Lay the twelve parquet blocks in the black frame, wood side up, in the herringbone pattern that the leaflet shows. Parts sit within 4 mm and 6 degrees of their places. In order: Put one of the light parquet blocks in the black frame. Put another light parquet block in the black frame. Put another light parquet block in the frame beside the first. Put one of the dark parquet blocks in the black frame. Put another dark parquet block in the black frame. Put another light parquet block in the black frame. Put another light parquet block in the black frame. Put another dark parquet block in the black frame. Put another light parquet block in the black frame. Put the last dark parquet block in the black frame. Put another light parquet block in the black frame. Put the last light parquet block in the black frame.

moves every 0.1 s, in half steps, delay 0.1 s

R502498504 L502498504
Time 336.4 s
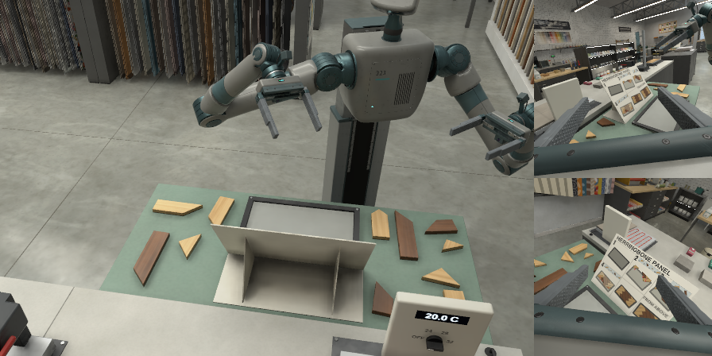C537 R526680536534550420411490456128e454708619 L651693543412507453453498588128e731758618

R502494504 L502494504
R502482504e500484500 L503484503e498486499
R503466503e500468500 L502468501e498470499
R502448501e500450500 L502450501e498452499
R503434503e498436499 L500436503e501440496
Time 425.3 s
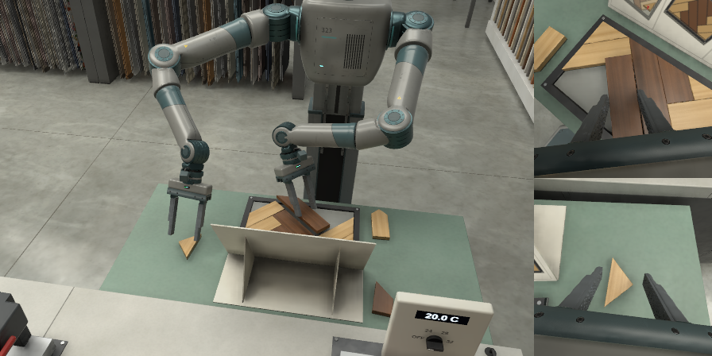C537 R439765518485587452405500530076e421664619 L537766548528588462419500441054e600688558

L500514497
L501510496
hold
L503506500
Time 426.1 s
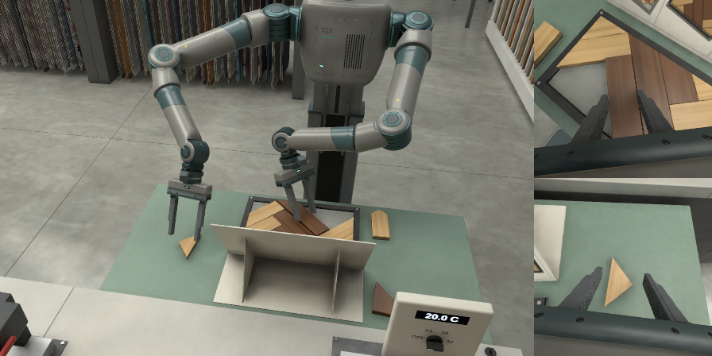C537 R439765518485587452405500530076e421664619 L537769548528588462419500441054e600689558

hold
hold
L503498503500500500510
L503498503500500500505
hold
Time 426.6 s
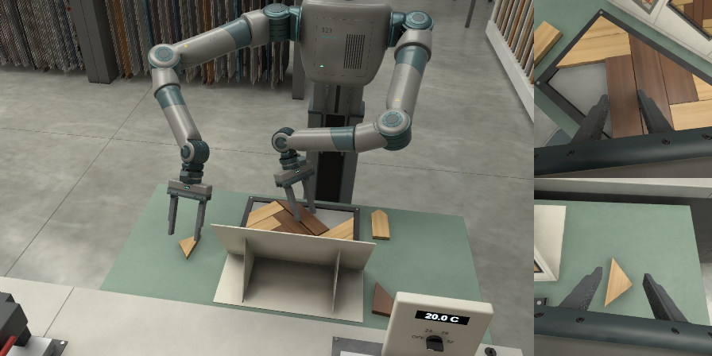C537 R439765518485587452405500530076e421664619 L537769548528588462419500441064e600689559

hold
L502496501
L504482501
L510464500500502500500
L532448498500510500500
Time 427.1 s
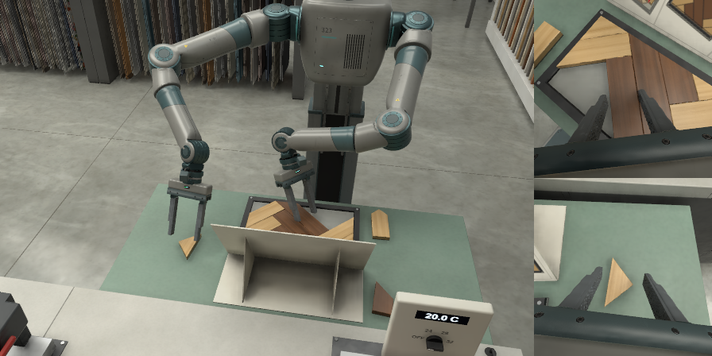C537 R439765518485587452405500530076e421664619 L537768548528588462419500441059e600689558

L561442495500520500500
L592448492500532500500
L617460489500540500518e634450459
L632472489500544500500
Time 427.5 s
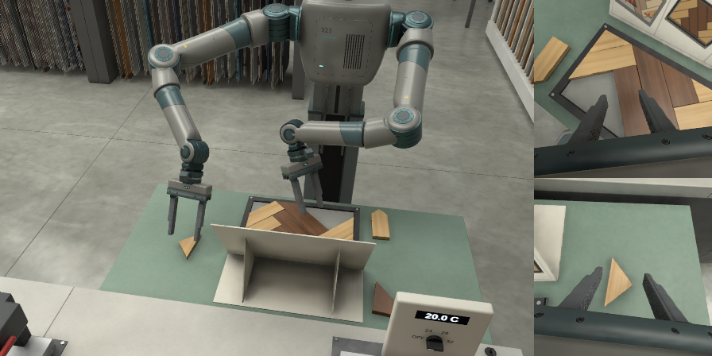C537 R439765518486587452405501530076e421664619 L546760547523588459413500451059e614682552

L637482490500546500500
L638488491501546498500
L638492491501548498500e672454497
L640496492501548498500e677452510
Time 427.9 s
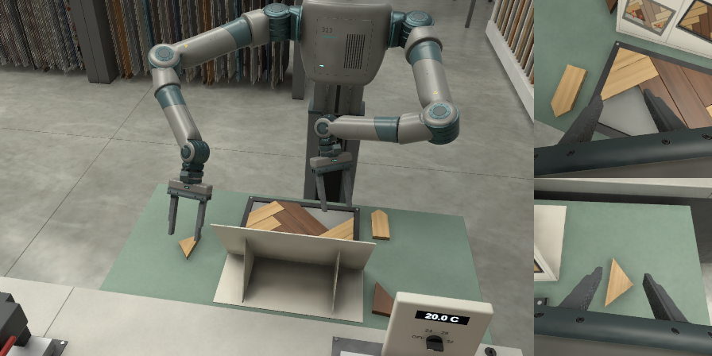C537 R440765518485587452405500530076e421664619 L566757544512588454404500474077e639676549

L638500491501548498500e680450522
L632506493500544500500e672460536
L617512495500540500500e655468543
L595522497500532500500e623482543
